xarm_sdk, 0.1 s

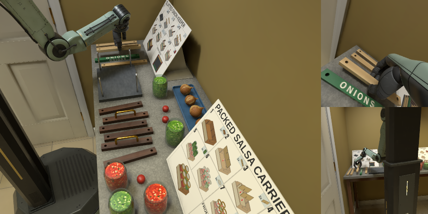R 546 238 56, 1 0 -100, 24 97 0, 20, tips 20 37 148, 31 76 150, 8 76 150, -14 51 68. Base. Camera 173 -933 711, 36 64 -68, 88 -47 2
arm.set_servo_cartesian([545.9, 238.5, 56.4, 180.0, 0.4, 166.0])
arm.set_gripper_position(149)
arm.move_thumb(19.7, 36.6, 148.1)
arm.move_index(30.6, 75.8, 149.8)
arm.move_middle(8.4, 75.8, 149.6)
arm.move_ring(-13.8, 50.5, 68.0)
base.move(0.0, 0.0, 0.0)

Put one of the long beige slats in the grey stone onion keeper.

arm.set_servo_cartesian([542.4, 204.7, 93.0, 179.8, -0.2, 155.1])
arm.set_gripper_position(38)
arm.move_thumb(22.0, 60.2, 140.1)
arm.move_index(28.7, 63.2, 145.7)
arm.move_middle(7.7, 63.2, 144.5)
arm.move_ring(-14.2, 51.3, 67.6)
